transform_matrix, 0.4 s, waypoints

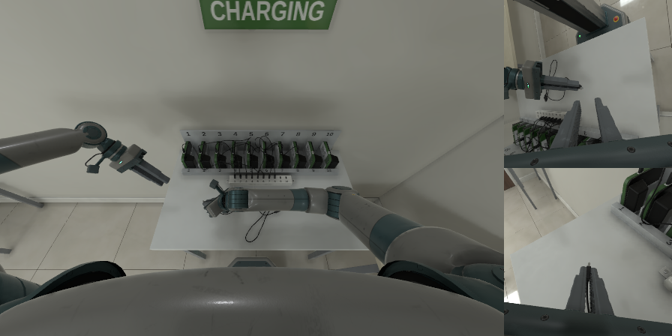R 420 204 80, 25 61 -75, 76 -61 -24, 8. L 457 353 219, -15 -55 -82, 0 83 -55, 28. Base. Head 0 56. Camera 126 3 805, 56 0 -83, 0 -100 0
right matrix: 0.604 0.755 0.254 0.420 0.505 -0.609 0.612 0.204 0.617 -0.241 -0.749 0.080; gripper: 0.008
left matrix: -0.988 -0.002 -0.152 0.457 0.082 0.833 -0.548 0.353 0.128 -0.554 -0.823 0.219; gripper: 0.028
base: 0.000 0.000 0.000
head: -0.002 0.977

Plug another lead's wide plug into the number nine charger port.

right matrix: 0.890 0.298 0.345 0.430 0.075 -0.842 0.534 0.147 0.450 -0.449 -0.772 0.099; gripper: 0.000
left matrix: -0.988 -0.003 -0.152 0.457 0.082 0.833 -0.547 0.353 0.128 -0.553 -0.824 0.219
